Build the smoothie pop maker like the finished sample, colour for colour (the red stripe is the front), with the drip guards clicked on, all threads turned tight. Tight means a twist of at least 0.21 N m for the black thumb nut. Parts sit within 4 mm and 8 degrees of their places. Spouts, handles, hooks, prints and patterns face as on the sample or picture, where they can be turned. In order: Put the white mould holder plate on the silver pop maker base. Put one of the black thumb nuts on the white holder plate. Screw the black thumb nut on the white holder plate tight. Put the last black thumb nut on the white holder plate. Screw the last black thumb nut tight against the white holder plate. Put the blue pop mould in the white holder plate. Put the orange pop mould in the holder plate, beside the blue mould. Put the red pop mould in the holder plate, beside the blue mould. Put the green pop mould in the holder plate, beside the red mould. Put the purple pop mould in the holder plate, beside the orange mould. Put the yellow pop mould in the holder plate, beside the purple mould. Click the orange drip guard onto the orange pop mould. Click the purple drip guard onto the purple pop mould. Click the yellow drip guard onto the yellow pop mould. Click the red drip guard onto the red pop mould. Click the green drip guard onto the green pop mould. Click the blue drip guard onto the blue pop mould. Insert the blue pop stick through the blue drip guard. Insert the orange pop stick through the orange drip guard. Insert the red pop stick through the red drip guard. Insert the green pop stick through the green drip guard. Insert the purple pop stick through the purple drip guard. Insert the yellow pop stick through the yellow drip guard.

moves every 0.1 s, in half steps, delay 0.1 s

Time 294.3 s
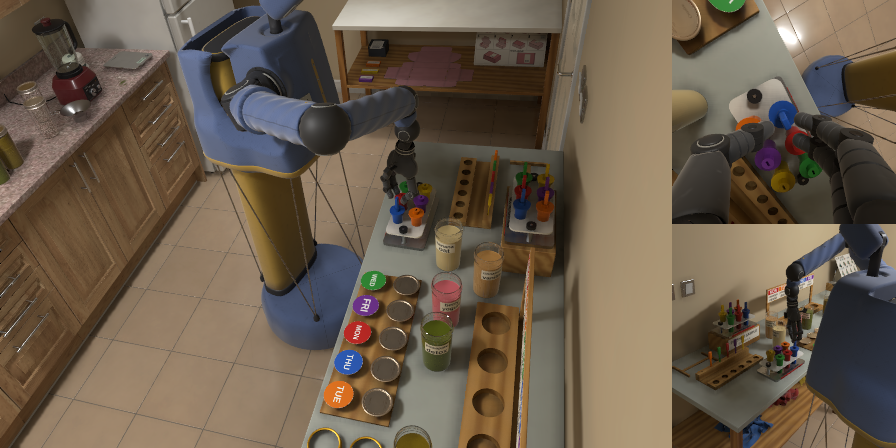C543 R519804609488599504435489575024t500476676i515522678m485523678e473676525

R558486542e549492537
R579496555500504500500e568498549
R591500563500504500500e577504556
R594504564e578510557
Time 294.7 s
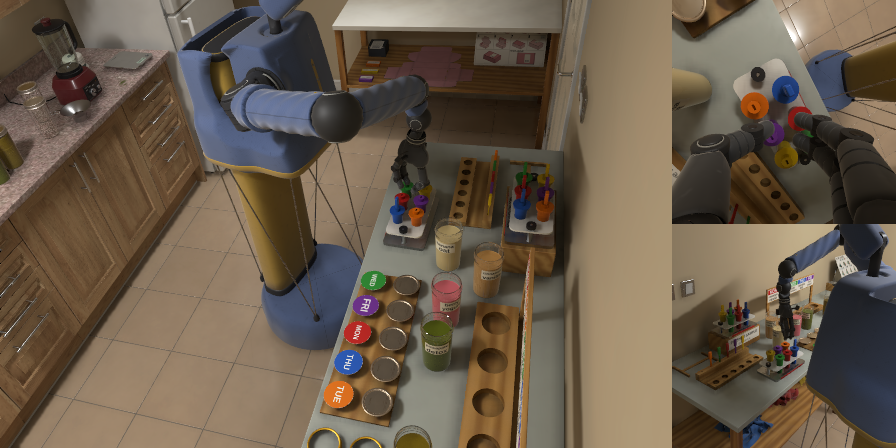C543 R532802618487599504437489577024t500476676i515522678m485523678e487675535

R592506564501504497500e575514561
R592508564e571516562
R592506564501504497500
R592508564499504498500
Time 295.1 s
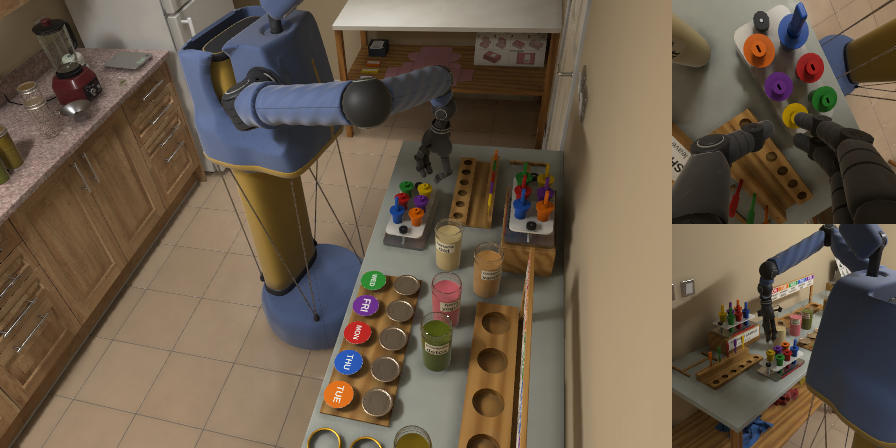C543 R552803632487599505439488578024t500476676i515522678m485523678e503677549

R595506565499504498500
R595506565e561514574
R595506565501504497500e558514577
R594508564
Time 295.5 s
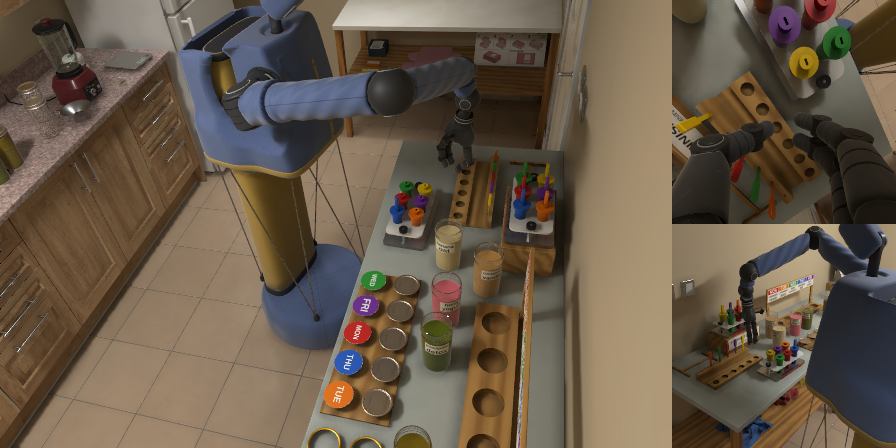C543 R573805645487599505441488580024t500476676i515522678m485523678e517680567

R592508564501504497500
R595508565
R594506565498504496500
R594506564498504496500e546520600
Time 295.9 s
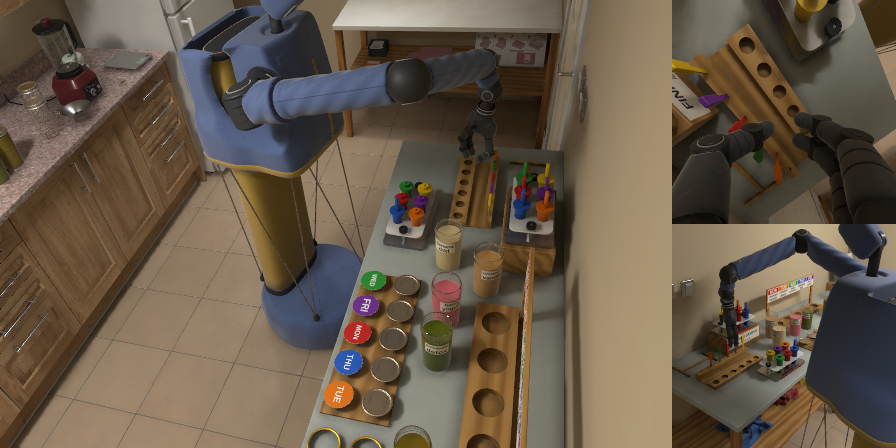C543 R595807660487599506443488581024t500476676i515522678m485523678e529685585

R586506560e540520596
R575506550500502496500e533520584
R556504537
R537500523499502498500
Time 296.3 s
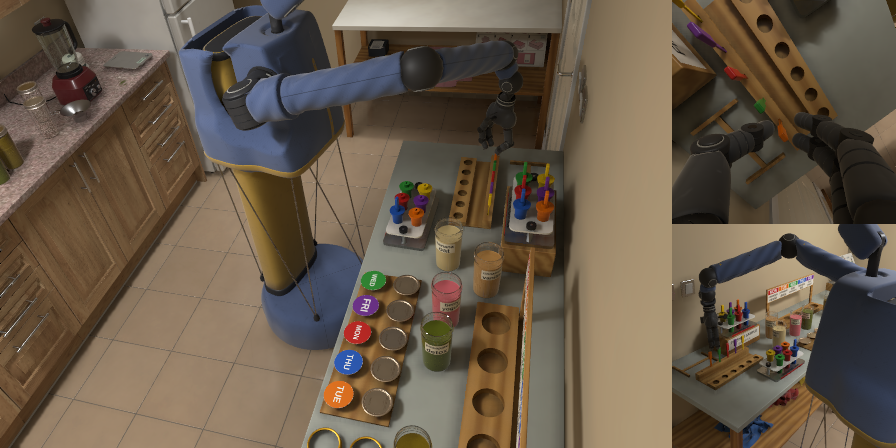C543 R610809671488599506444488582024t500476676i515522678m485523678e536689604

R518498512499502498500
hold
R500498500
hold
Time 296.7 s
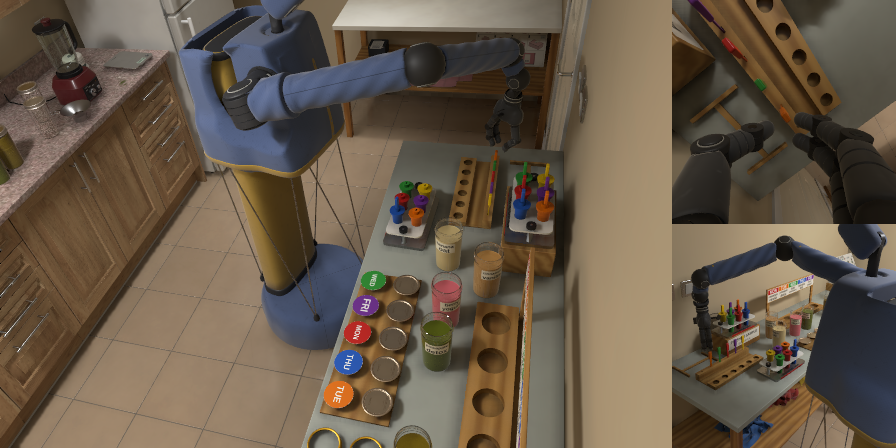C543 R614809673489599506445489583024t500476676i515522678m485523678e537689607

hold
hold
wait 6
R497498499
hold
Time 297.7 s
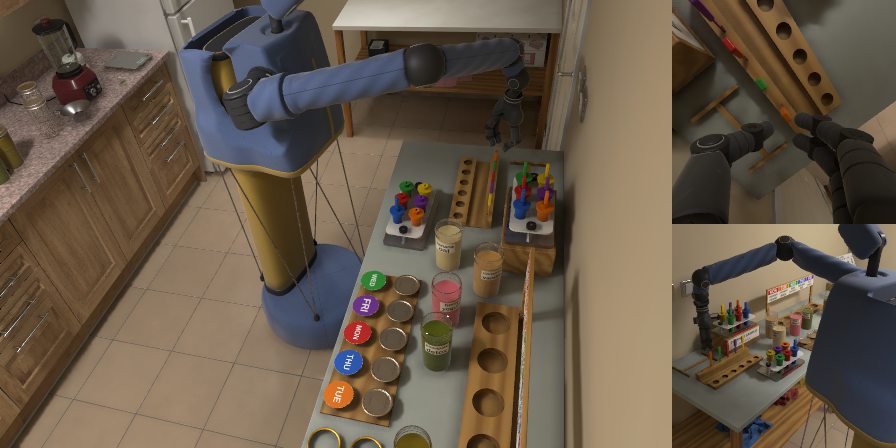C543 R614809673489599506445489583024t500476676i515522678m485523678e537689607

hold
R496498502
hold
hold
R496506502
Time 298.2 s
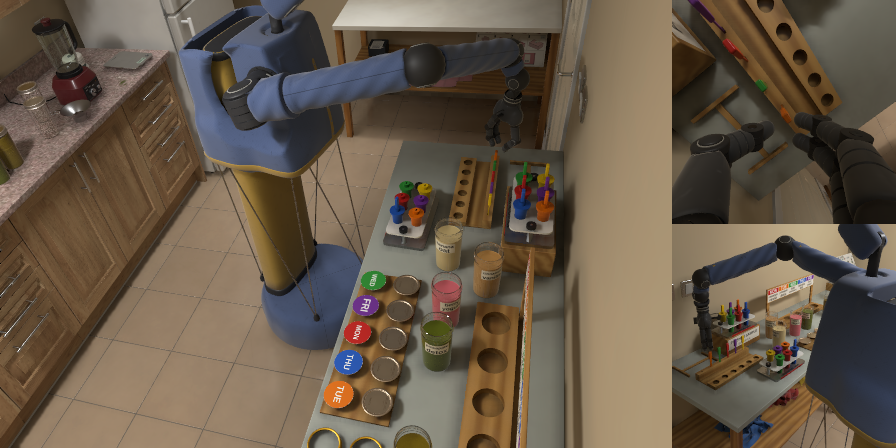C543 R614809673489599506445489583024t500476676i515522678m485523678e537689606

R495516502
R493532503
R493542505
R493538505
